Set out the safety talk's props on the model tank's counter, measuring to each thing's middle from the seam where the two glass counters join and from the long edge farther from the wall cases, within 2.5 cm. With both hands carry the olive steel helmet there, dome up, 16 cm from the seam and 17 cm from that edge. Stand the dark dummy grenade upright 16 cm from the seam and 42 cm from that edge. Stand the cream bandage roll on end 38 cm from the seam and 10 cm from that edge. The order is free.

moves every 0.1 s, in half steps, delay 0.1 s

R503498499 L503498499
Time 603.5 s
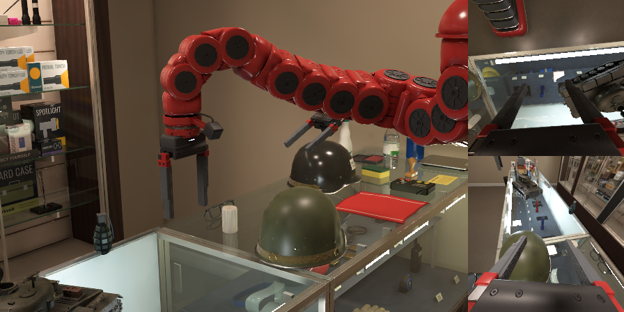C513 R541588636427549452445500584080e625567635 L475587499500600500436500423080e521525512

R505492504502502501500e506488506 L501500511503494499500
R509482511508504501500e515472505 L501506534509484497500
R516466527515506501500e523460506 L501512568517470493500e487496506
R525450540522510503500e526456504 L502518602525456487500e485502508
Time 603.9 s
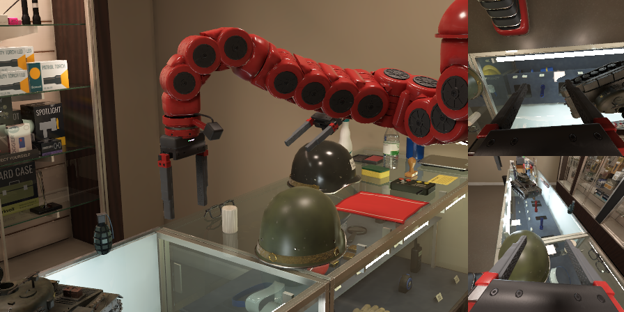C513 R542587637427550454446499584080e626566635 L474587501501600502439502421080e521524512

R532436557528514503500e526456504 L505522628529444482500e477510511
R537424565533516503500 L506524645535438478500e480516510
R539418572535518503500 L509520655535434476500e488516517
R540414575537520502500 L512516658536432474500e492522518
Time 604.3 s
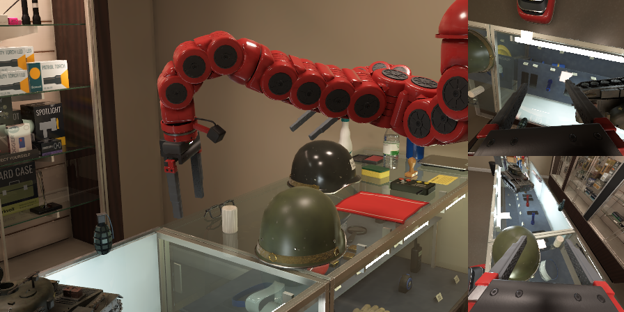C513 R546578645424555466452486586080e630559635 L475591520507598517464519409080e519525514

R540412575537520502500 L516508661535432472500e497518522
R543414573538520500500 L519506663534432469500e496518526
R544412576538520500500 L521500663532432467500
R544410576538520500500 L523492664531432464500e506528538
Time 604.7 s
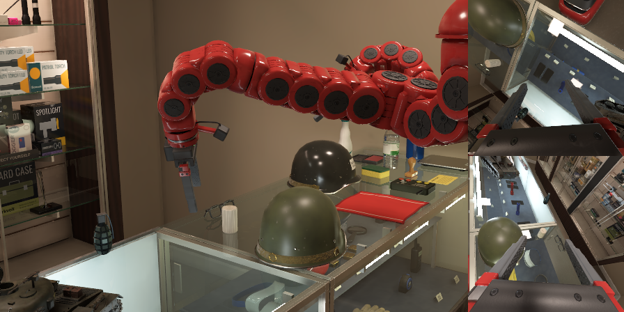C513 R553563658421560488462467586080e635550636 L477593547511591539506539408080e518528518

R544410576540520499500 L524488660528432461500e509536541
R545408574540520499500 L529486658527434458500
R545410574539520496500 L532484656525434456500e519540551
R545410574539520496500 L533476659525434456500e524532554
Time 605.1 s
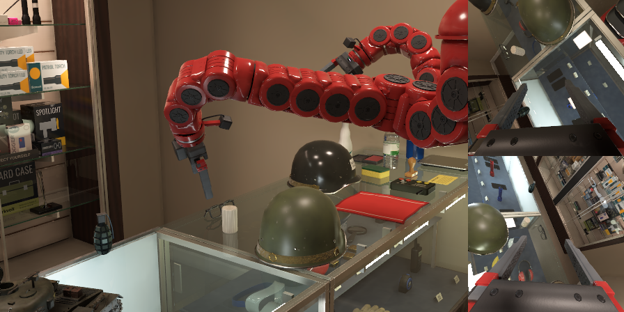C513 R558552669421561506469452582080e637544636 L480592568513584553540545420080e520532523

R547410575540520494500e517438506 L534474657523434455500e533538560
R549410575540522494500e517440506 L537474654522436453500e537534561
R549410573539522492500 L538472652522436453500
R549406575539522492500 L535468653520434452500
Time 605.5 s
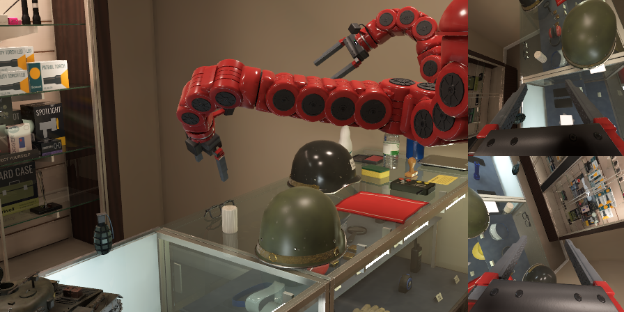C513 R565539680424560526476437574080e640535637 L484589591511574566573539444080e524536531

R549404575539522492500 L538466652520434452500
R547404573539522492500 L538466650520432452500
R547408568537522491500 L539468642522432454500
R543418561535520491500 L536468632521434456500
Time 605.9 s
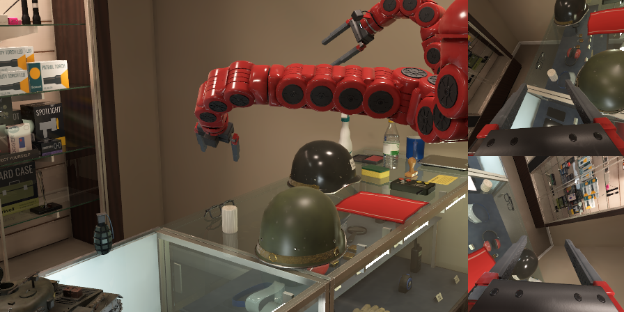C513 R572525692431556546480425563080e643525638 L489585615504565576595522476080e531533541

R535432547528516492500 L532474612519442462500
R526448536521512494500 L526476587516454472500
R517464525514508496500 L517484556511468480500
L511488529508482490500
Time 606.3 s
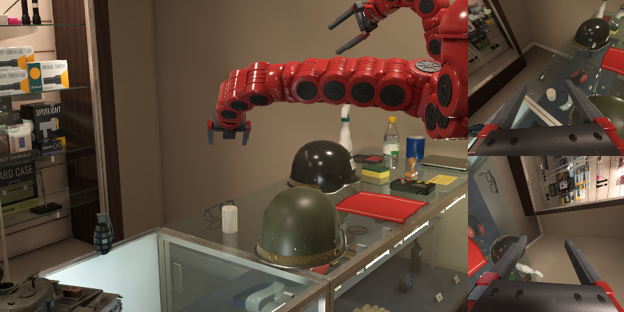C513 R578515700438551559482417553080e644517637 L494581633493557582600502507080e541532551

Re496494501 Le513622511
hold
hold
hold
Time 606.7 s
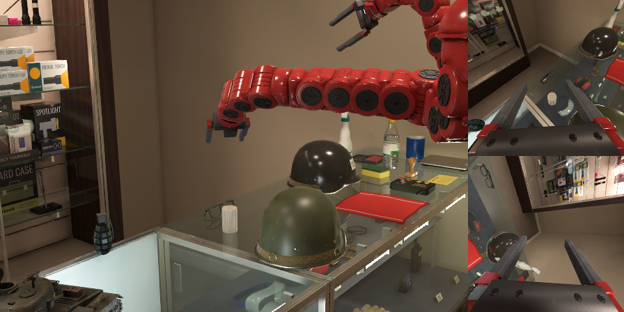C513 R578514701439551561482416551080e644517637 L490580633488556582599500515080e543536552

hold
hold
L507498498
hold
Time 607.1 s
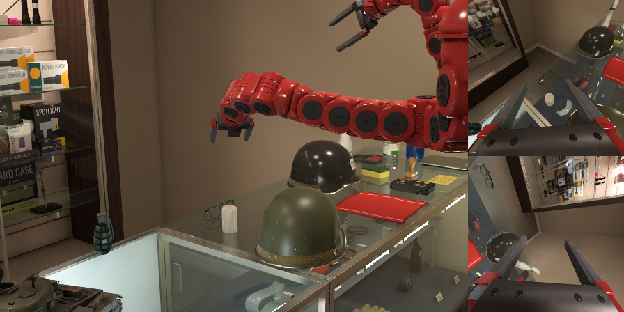C513 R578514701439551561482416551080e644517637 L495580635491556582599500511080e544547552

hold
hold
R500496494
R501494492 L500496494
L501494492
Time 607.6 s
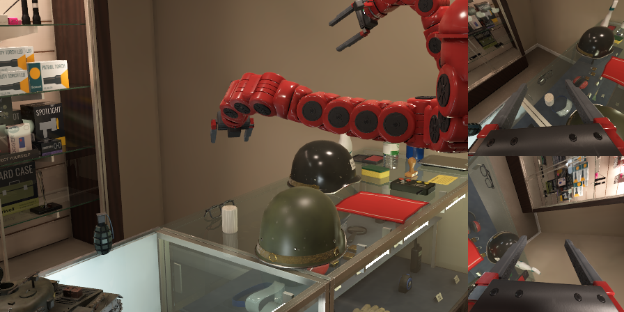C513 R578514701439550561482416551080e644517637 L495581634491556582599500511080e544547552

hold
R498496493 L500496494
hold
hold
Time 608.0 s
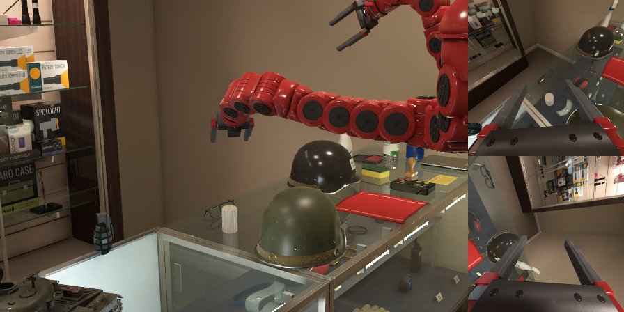C513 R578514701439550561482416551080e644517637 L495580634491556582599500511080e544547551

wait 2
R501500496 L501502496
R501510496e497514501 L501510496e496512505
R501522496e497528501 L501524496e495526503
R501538496e497542501 L499538496e495542503
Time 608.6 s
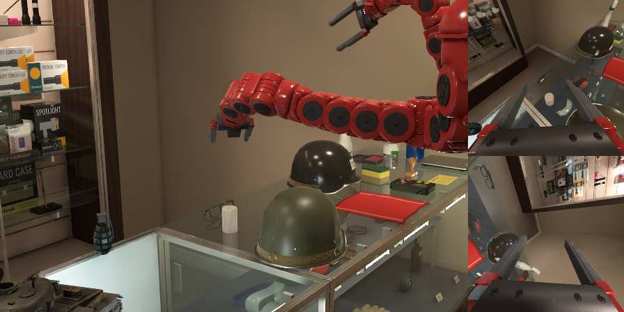C513 R578514701438550561482416551080e644517637 L495581634491556582599500511080e544548551

R499552496e497554501 L499552496e495556503
R499564496e498568499 L499564496e495566503
R499574496e496580499 L501574496e496574501
R501578496e494584498 L501578496e497576501
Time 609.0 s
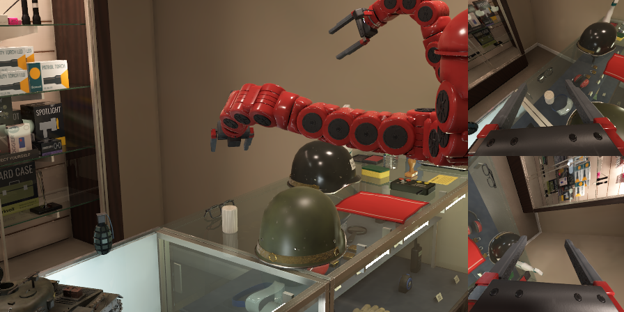C513 R578522701439551561482416551080e644525637 L494588634491556582599500511080e543555552

R501572496e496578499 L501574496e497572503
R501570496e496574499 L501572496e497570503
R501566496e498568499 L501566496e497568501
R499564496e498566499 L501564496e495568503
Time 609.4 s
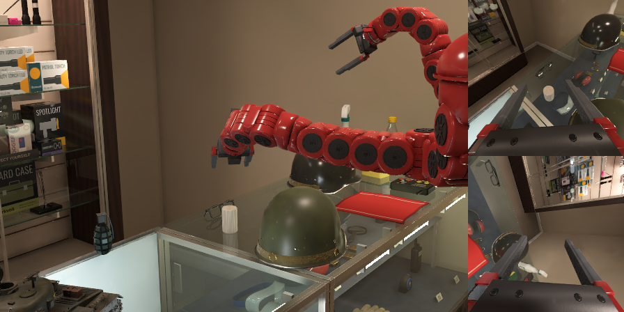C513 R578533701438550561482416551080e643537637 L494600634491556582599500511080e544566551

R499562496e498564499 L501562496e495566503
R499560496e498564499 L501562496e495564503
R501558496e497562501 L501560496e497562501
R501560496e497564501 L501562496e497562501
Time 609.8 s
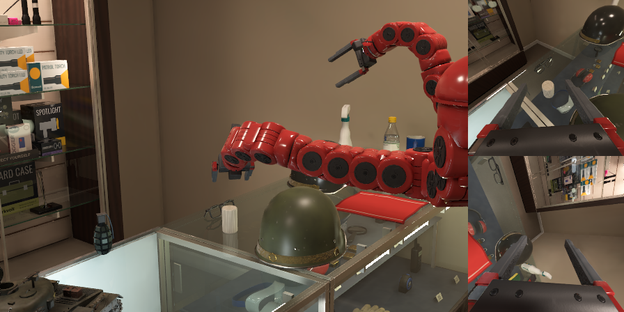C513 R578545701438550561482416551080e643549637 L494611634491556582599500511080e544578551

R501562496e497564501 L501562498e497564503
R499564496e498566499 L501564498e495568503
R499562496e498566499 L501562498e495568503
R499562496e498566499 L499562496e496568501
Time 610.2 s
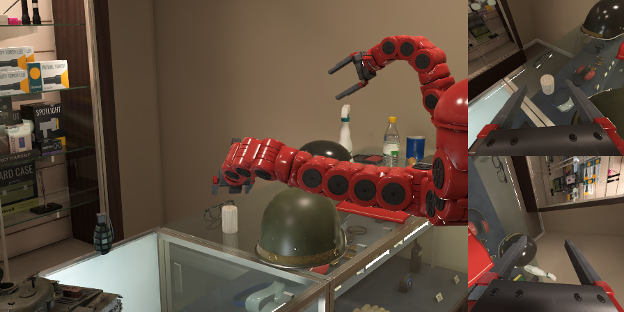C513 R578554701439550561482416551080e643559637 L495621634491556582599500511080e544588552

R501558496e499562502 L499558496e496564501
R501550496e501552503 L499550496e495560503
R501536496 L501538496
R499520496 L501522496
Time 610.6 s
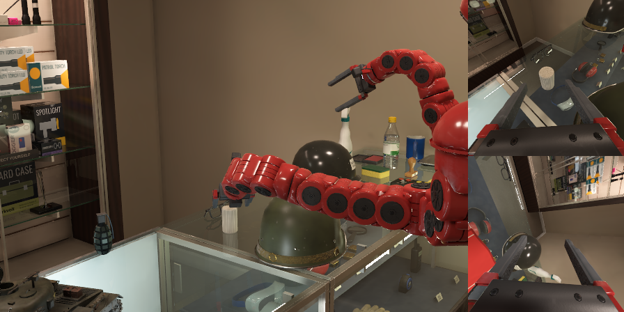C513 R578563701438550561482416551080e643566637 L494629634491556582599500511080e543595551

R499508496
hold
hold
hold
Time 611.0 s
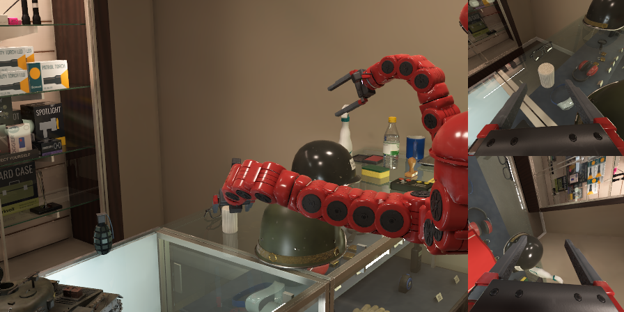C513 R578565701438550561482416551080e643568637 L495632634491556582599500511080e544598551

L499510515e490514511
L499522535e485520527
L495540559e476524540
L495550577500500500495
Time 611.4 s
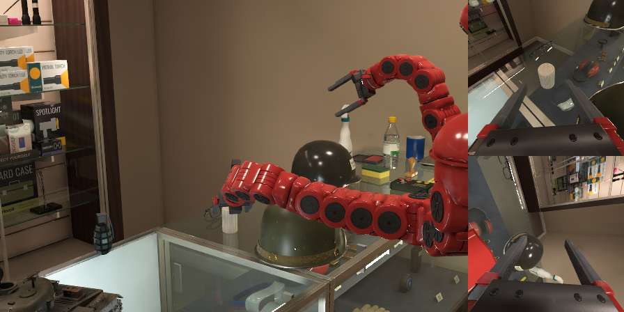C513 R578565701439550561482416551080e643569637 L494634637491556582599500511080e543600552

L496552575
L497546566500500500484
L497536552
L497524539
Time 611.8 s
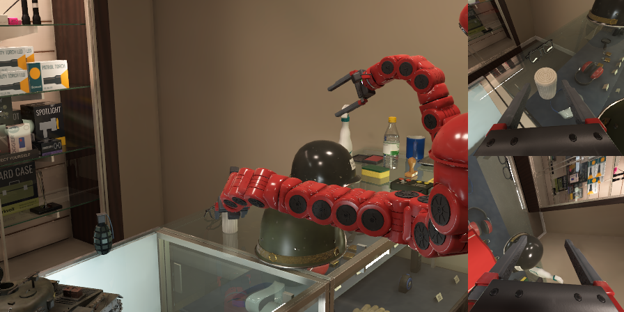C513 R578566701439550561482416551080e643569637 L493642648491556582599500511064e539601559

L501514523
hold
hold
L503500499500500500472
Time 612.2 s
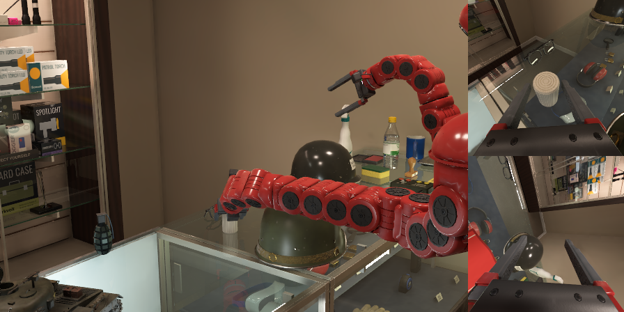C513 R578566701439550561482416551080e644569637 L493644652491556582599500511064e536599562

hold
hold
hold
hold
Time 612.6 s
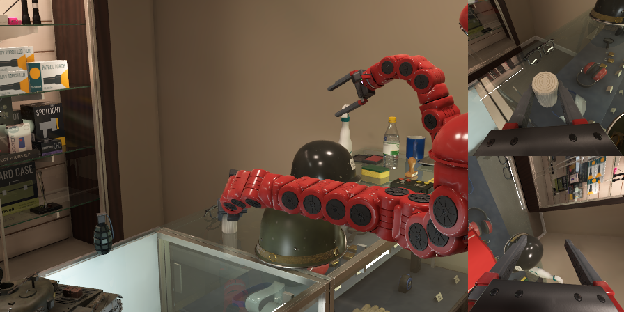C513 R578566701438550561482416551080e643569637 L493644653491557582599500511038e536599562

L501498496502500501497
hold
hold
hold
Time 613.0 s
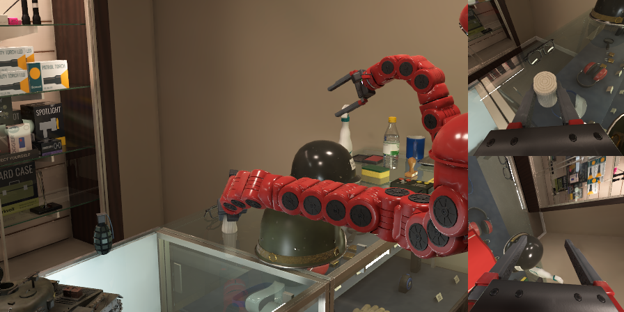C513 R578566701438550561482416551080e643569637 L492644653491556582599500511035e536600562

hold
L503478497500500500497
L503460497500500500496
L503446497
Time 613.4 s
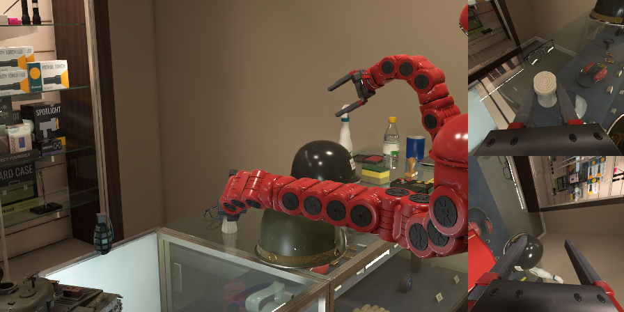C513 R578566701439550561482416551080e643569637 L492644653491556582599500511033e536600562

Re497500503 L505446497e499470502
L504456499e497488501
Le497500501
L501488496
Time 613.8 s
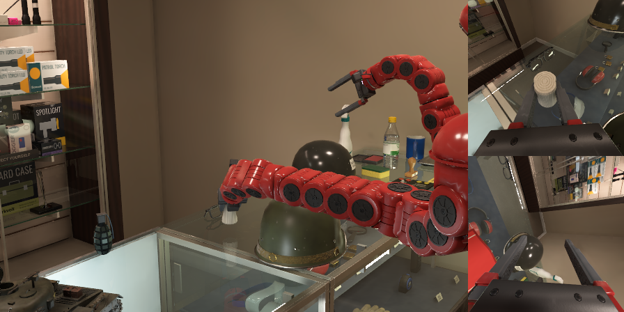C513 R578566701438550561482416551080e643569637 L493636653491556582599500511033e536595563

hold
hold
hold
hold
hold
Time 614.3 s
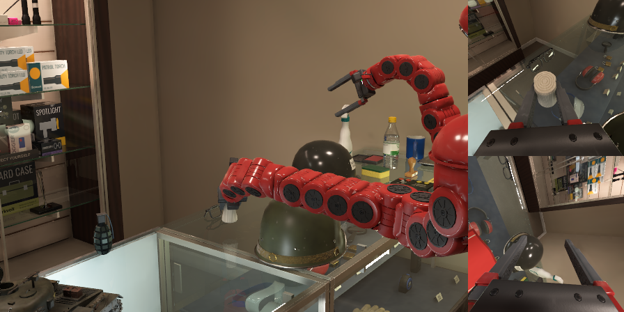C513 R578566701439550561482416551080e643569637 L493636653491556582599500511033e536595563

hold
L503496497
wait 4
L496496475
L486496453501502498500
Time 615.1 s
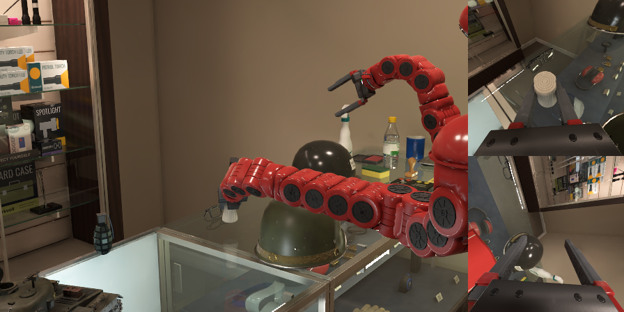C513 R578566701438550561482416551080e643569637 L493636653491556582599500511033e537595562

L474494420501504498500
L468492394501508498500e472528438
L460492373500508500500e467532422
L458496361500510500500e460528413
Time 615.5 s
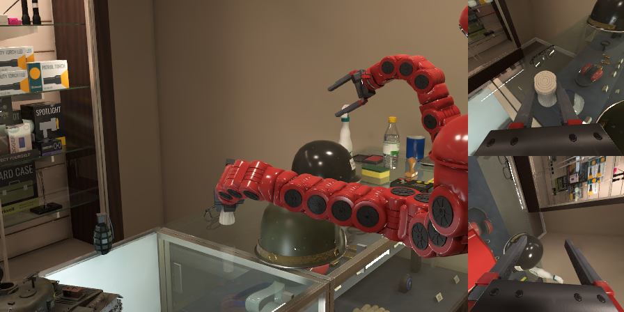C513 R578566701438550561482416551080e643569637 L489635642493556583600499509033e535599554

L455492358e459520408
L456498354500510500500e453514406
L457502353e455512407
L456506354500508500500e453512406
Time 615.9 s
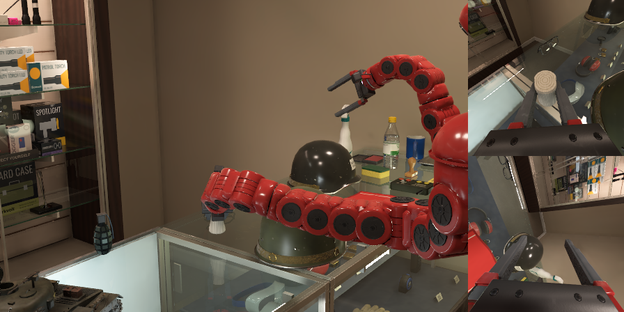C513 R578565701438550561482416551080e643569637 L483634624495556583600500506033e531602544

L459518364501508498500e451524406
L464530380501508498500e451536412
L475540411
L485542444
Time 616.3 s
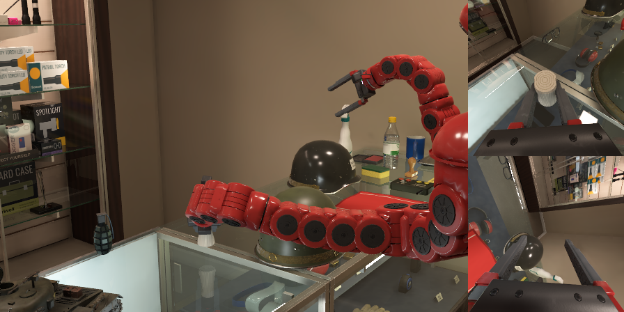C513 R578566701439550561482416551080e643569637 L477636604498556583600500502033e525605530

L493536470500502500500
L499530485500502500535
L501520492
L502512494500500500500
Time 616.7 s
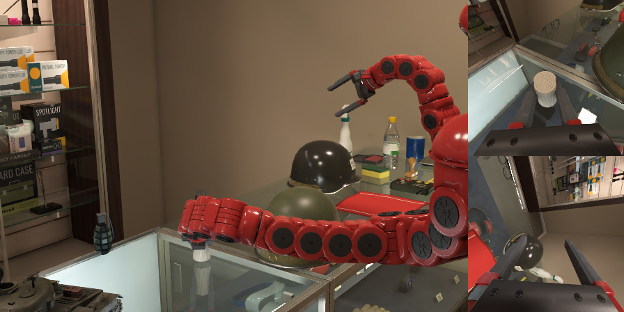C513 R578566701439550561482416551080e643569637 L475642597500556583600500501033e522609524

L501504496
hold
hold
hold
